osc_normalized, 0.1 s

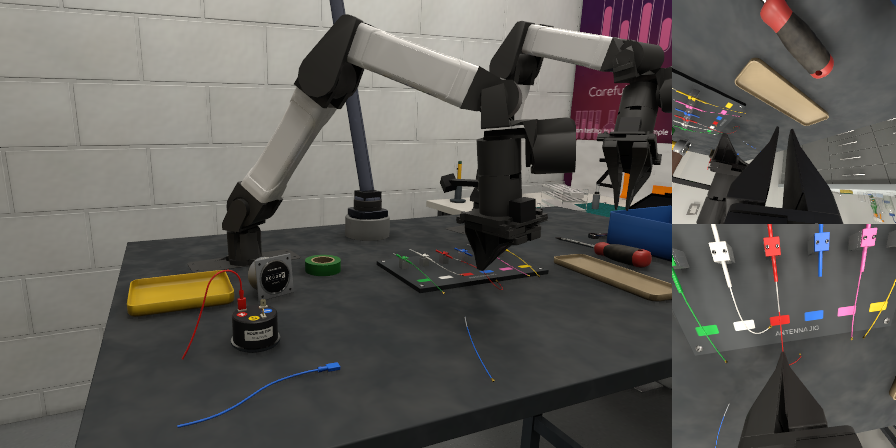R 361 -14 39, 2 13 -99, 1 99 13, 0. L 398 269 115, 21 -47 -86, 92 38 1, 13. Camera 859 -524 252, -87 45 -22, 46 89 0

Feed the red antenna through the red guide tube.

[0.000, 0.000, 0.000, 0.000, 0.000, 0.000, 1.00, 0.000, 0.000, 0.000, 0.000, 0.000, 0.000, 0.65]
